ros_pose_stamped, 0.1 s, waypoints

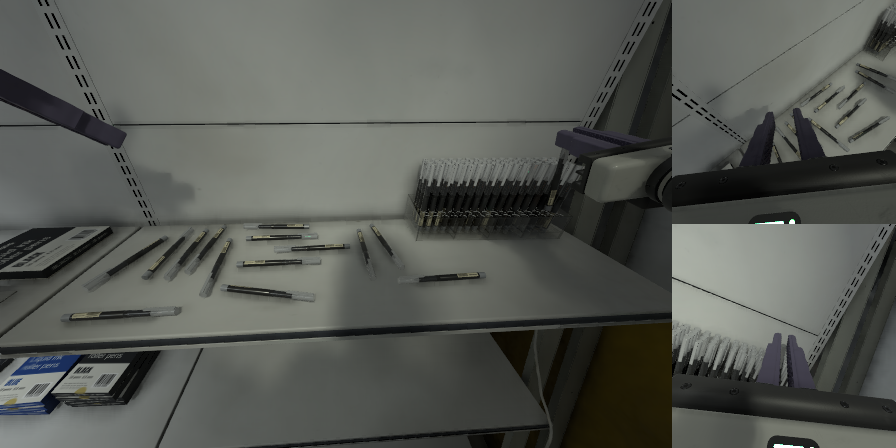R 621 -267 1300, 100 6 4, 5 -96 28, 10. L 406 405 1313, 70 -23 -67, -31 -95 0, 30. Base. Head 13 31. Camera 158 21 1367, 83 20 -51, 23 -97 0
right_pose: {position: {x: 0.6212, y: -0.2667, z: 1.2998}, orientation: {x: 0.682, y: 0.120, z: 0.717, w: 0.078}}
right_gripper: {position: 0.0097}
left_pose: {position: {x: 0.4059, y: 0.4055, z: 1.3132}, orientation: {x: 0.903, y: -0.142, z: 0.400, w: 0.065}}
left_gripper: {position: 0.0298}
base: {forward: 0.0000, left: 0.0000, turn_left: 0.000}
head: {pan: 0.230, tilt: 0.540}

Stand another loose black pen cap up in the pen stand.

right_pose: {position: {x: 0.6208, y: -0.2648, z: 1.2958}, orientation: {x: 0.683, y: 0.119, z: 0.717, w: 0.078}}
right_gripper: {position: 0.0000}
left_pose: {position: {x: 0.4053, y: 0.4052, z: 1.3135}, orientation: {x: 0.903, y: -0.142, z: 0.401, w: 0.065}}
base: {forward: -0.0001, left: 0.0000, turn_left: 0.000}
head: {pan: 0.226, tilt: 0.539}
